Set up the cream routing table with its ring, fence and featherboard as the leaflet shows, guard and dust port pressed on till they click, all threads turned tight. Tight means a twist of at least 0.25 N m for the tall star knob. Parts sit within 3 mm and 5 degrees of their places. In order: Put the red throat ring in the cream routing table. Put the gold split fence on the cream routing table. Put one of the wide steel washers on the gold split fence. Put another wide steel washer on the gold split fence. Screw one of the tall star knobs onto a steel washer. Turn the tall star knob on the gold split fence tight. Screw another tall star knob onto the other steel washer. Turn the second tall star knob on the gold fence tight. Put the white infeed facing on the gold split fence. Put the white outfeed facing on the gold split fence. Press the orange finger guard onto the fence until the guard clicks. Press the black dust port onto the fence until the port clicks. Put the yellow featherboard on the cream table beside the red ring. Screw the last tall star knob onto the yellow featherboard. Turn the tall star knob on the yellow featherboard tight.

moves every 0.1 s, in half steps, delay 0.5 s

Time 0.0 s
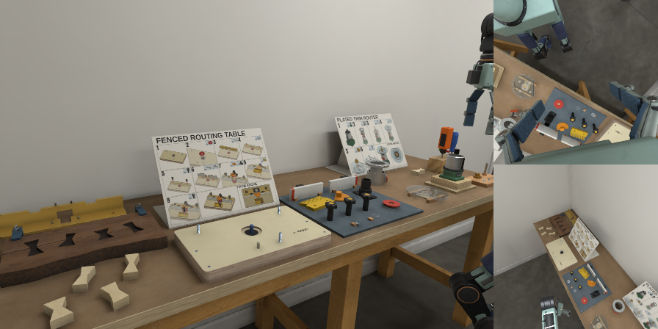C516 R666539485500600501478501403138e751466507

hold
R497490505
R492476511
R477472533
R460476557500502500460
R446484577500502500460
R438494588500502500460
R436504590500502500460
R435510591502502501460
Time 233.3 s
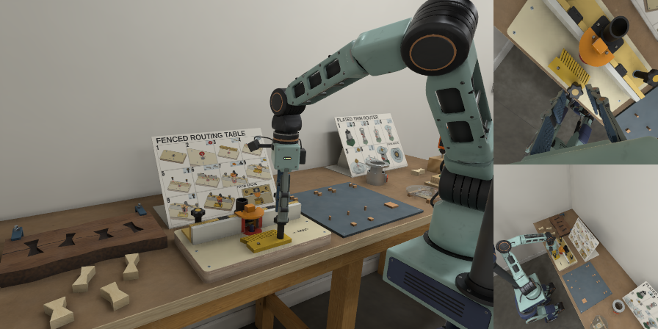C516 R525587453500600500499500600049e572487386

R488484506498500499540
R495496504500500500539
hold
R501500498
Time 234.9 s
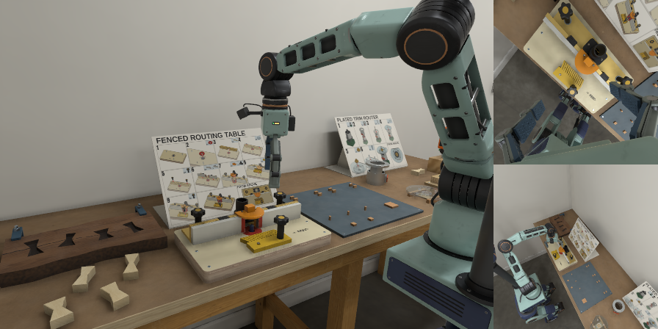C516 R518569457500600500499500600138e573485390

hold
hold
hold
hold
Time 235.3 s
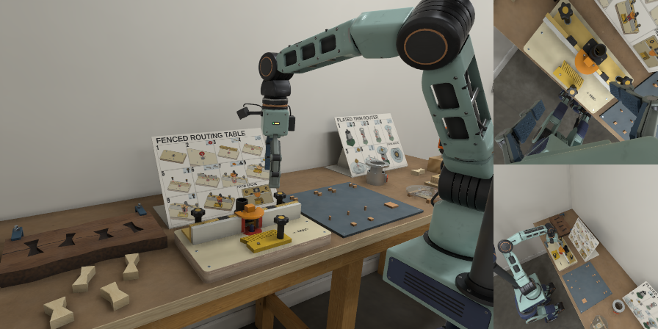C516 R518569457500600500499500600138e573485390

done
